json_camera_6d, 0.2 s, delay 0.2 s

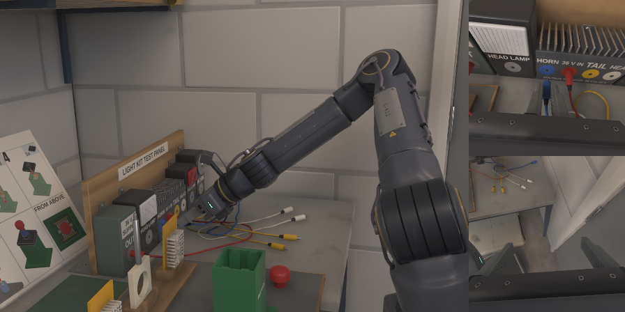R 573 -141 1039, -48 66 58, 47 -36 80, 110. L -115 146 1131, -75 54 38, 28 -26 93, 12. Base. Camera 1318, -2 -96 -27
{"right": {"position": [0.573, -0.141, 1.039], "rotation": [-0.738, -0.661, 0.133, 0.471, -0.364, 0.803], "gripper": 0.110}, "left": {"position": [-0.115, 0.146, 1.131], "rotation": [-0.594, -0.803, -0.046, 0.278, -0.259, 0.925], "gripper": 0.012}, "base": [0.000, 0.000, 0.000]}

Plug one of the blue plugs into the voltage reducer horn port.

{"right": {"position": [0.573, -0.141, 1.039], "rotation": [-0.738, -0.661, 0.133, 0.471, -0.365, 0.803], "gripper": 0.110}, "left": {"position": [-0.126, 0.154, 1.134], "rotation": [-0.593, -0.804, -0.044, 0.282, -0.258, 0.924], "gripper": 0.000}, "base": [0.000, 0.000, 0.000]}
